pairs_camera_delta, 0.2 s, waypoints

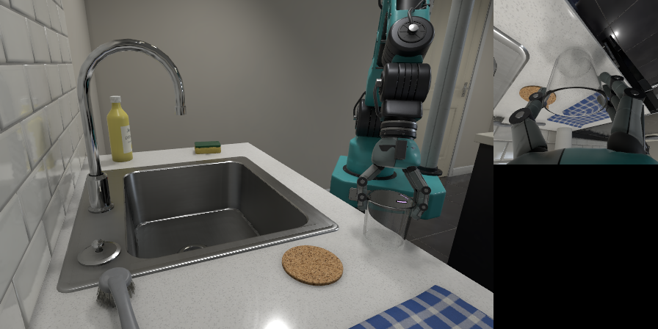R 260 77 542, -12 99 -1, 95 11 -29, 74, tips 0 -46 122, 19 39 123, 0 43 123, -19 39 123. Camera 1226, 2 -95 -32

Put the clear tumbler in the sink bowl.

position x=+0 y=+0 z=+0 grip=-14 thumb thumb_x=+0 thumb_y=+9 thumb_z=+1 index index_x=+0 index_y=-2 index_z=+0 middle middle_x=+0 middle_y=-5 middle_z=+0 ring ring_x=+0 ring_y=-2 ring_z=+0
